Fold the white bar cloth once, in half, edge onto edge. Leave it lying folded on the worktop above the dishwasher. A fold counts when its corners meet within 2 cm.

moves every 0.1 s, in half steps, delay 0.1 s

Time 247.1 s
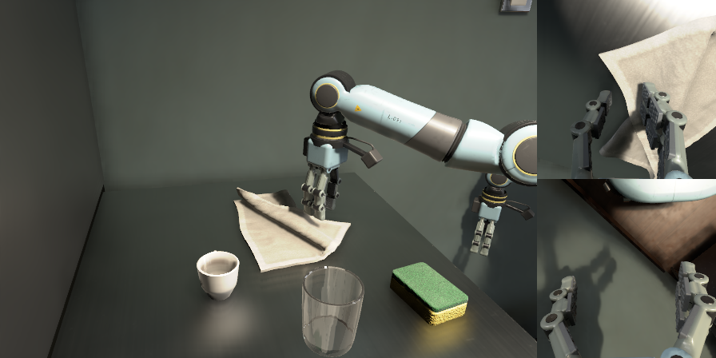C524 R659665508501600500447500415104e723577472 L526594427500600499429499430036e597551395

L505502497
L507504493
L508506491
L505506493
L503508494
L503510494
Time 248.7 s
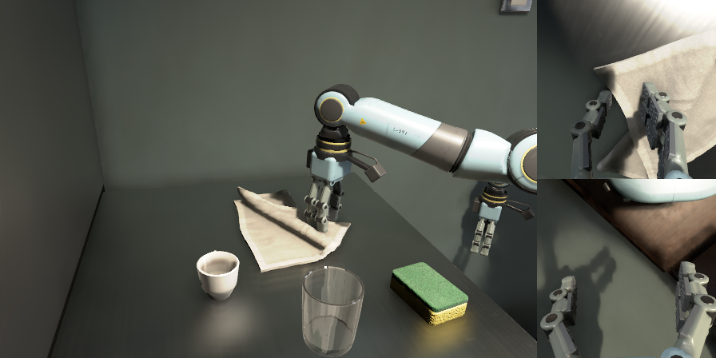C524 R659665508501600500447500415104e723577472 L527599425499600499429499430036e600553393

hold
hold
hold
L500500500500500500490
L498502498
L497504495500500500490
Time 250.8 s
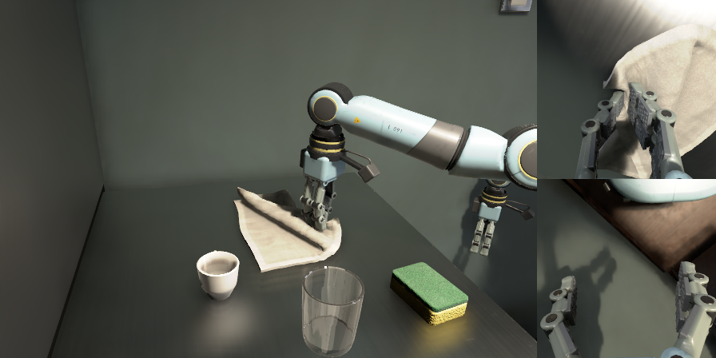C524 R659665508501600500447500415104e723577472 L523598422497600500428498430004e597551391

L452458461502510512500
L447472454502510512500
L444490448500508514500
L448504447500508514500
L461516457500508514500
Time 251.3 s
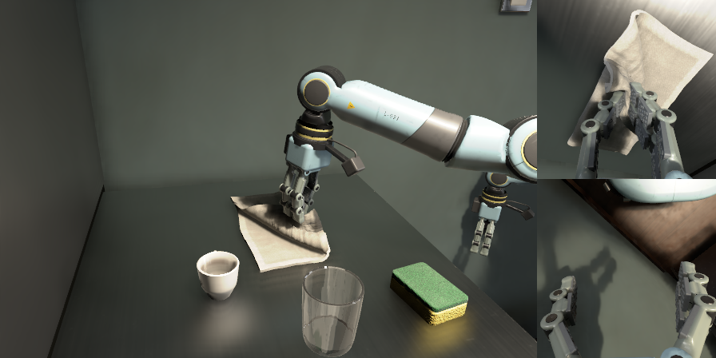C524 R659665508501600500447500415104e723577472 L511590412487599501424491436004e592546385

L473520469498506512500
L487514484499504508500
hold
L500500500
hold
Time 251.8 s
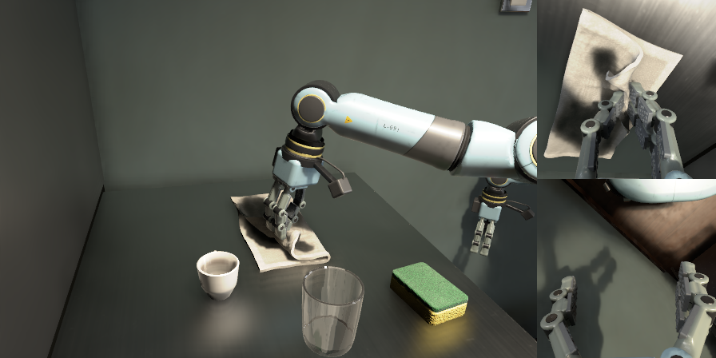C524 R659665508501600500447500415104e723577472 L504593405479598502422485439004e592545381

L500500500
L493504493
L489508484
L489506484
L493502491500500500525
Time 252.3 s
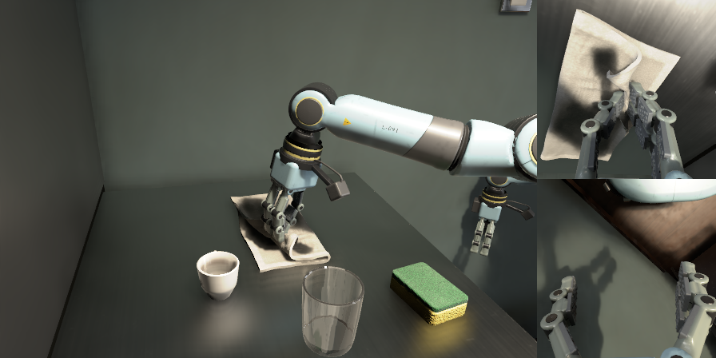C524 R659665508501600500447500415104e723577472 L503594404480598502422485439004e591544381

hold
hold
hold
hold
L500498500
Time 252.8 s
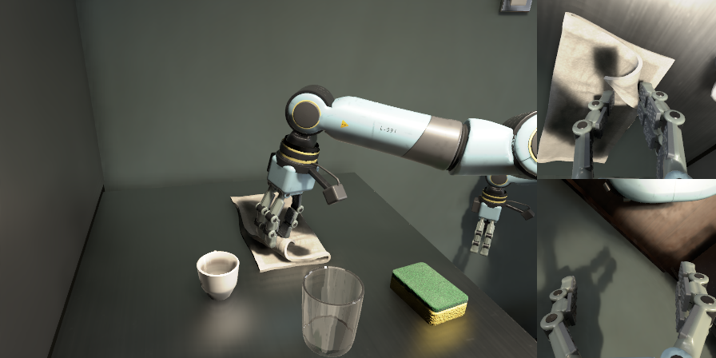C524 R659665508501600500447500415104e723577472 L502595402480598502422485439030e591543381

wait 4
L493498493500500502503
L487498484
L478496472
L475496469
L475490469
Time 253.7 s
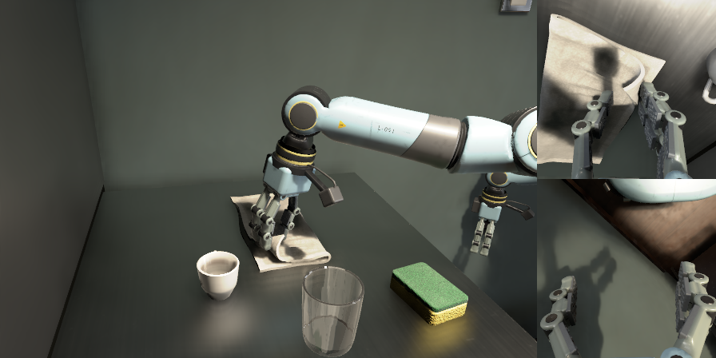C524 R659665508501600500447500415104e723577472 L499594399479598502422484439033e588539381

L478486474
L485474481
L495460491
L510442502
L525430508
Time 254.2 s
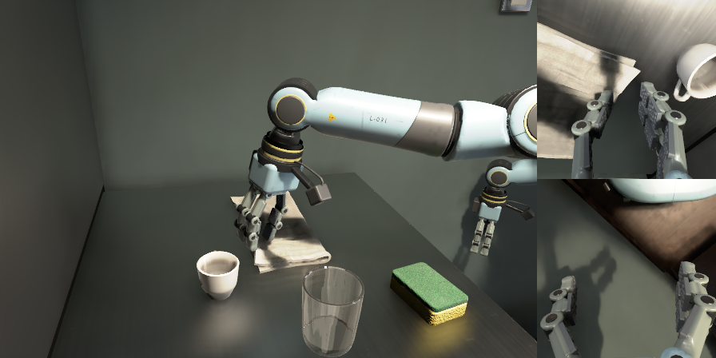C524 R659665508501600500447500415104e723577472 L495589394479598502422484440033e585535380

L546428516502496500500
L565434523504490503500
L582448530506486503500
L592460534508484503500
L596472532508482503500
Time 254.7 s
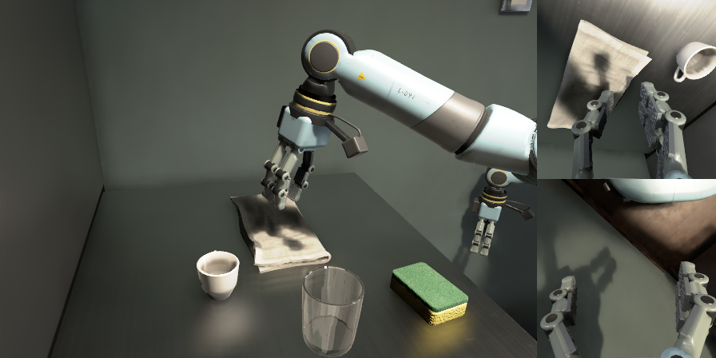C524 R659665508501600500447500415104e723577472 L507572398476597502427483434033e592543372

L596482532508482503523
L598490533510482504500
L596494530510482502500
L583498522508484501500
L560500516506488501500
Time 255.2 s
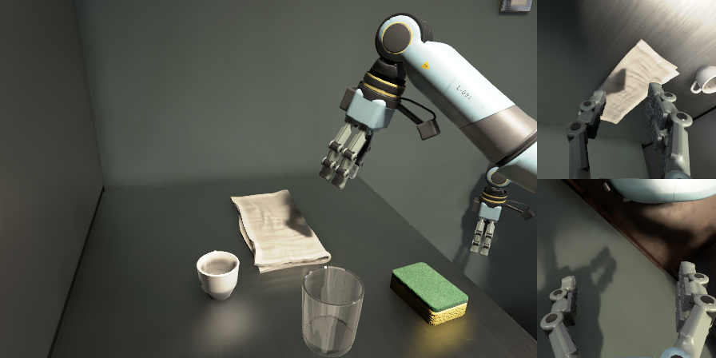C524 R659665508501600500447500415104e723577472 L533567407470595505440485421056e605554361

L533502510
L511502504502498498500
hold
hold
L500498500
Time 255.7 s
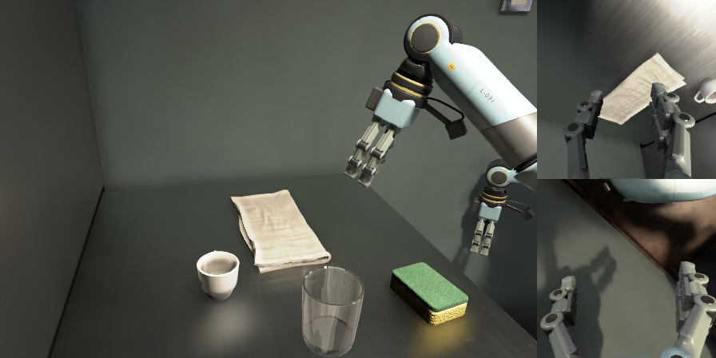C524 R659665508501600500447500415104e723577472 L539567408469595505444487418056e607555360

hold
hold
hold
hold
hold
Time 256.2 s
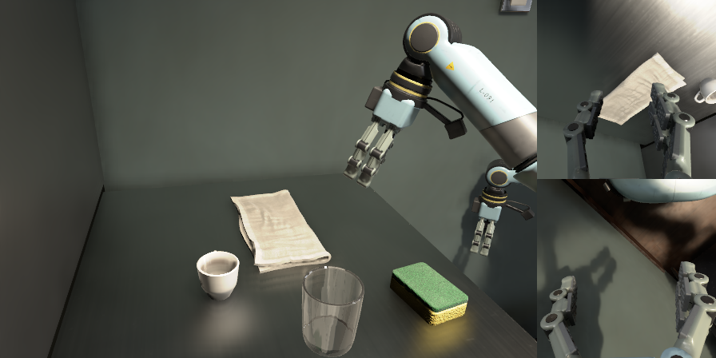C524 R659665508501600500447500415104e723577472 L539567408470595506444487418056e606555360

hold
hold
hold
hold
hold
